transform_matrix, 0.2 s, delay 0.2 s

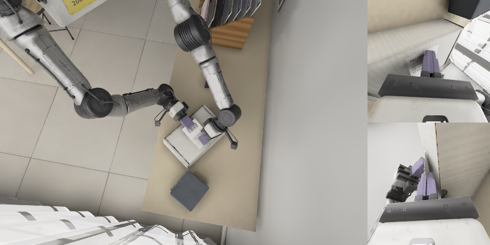R 533 26 867, 98 0 -20, -20 0 -98, 0. L 622 26 868, -9 -61 -79, -11 -78 62, 0. Camera 759 -246 1891, -23 24 -94, 67 74 3
right matrix: 0.002 -0.205 0.979 0.533 -1.000 0.002 0.002 0.026 -0.002 -0.979 -0.205 0.867; gripper: 0.000
left matrix: 0.991 -0.107 -0.085 0.622 -0.136 -0.778 -0.613 0.026 -0.001 0.619 -0.785 0.868; gripper: 0.000

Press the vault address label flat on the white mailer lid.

right matrix: 0.004 -0.206 0.979 0.532 -1.000 0.002 0.004 0.027 -0.003 -0.979 -0.206 0.872; gripper: 0.015
left matrix: 0.991 -0.105 -0.084 0.620 -0.135 -0.780 -0.611 0.026 -0.001 0.617 -0.787 0.865
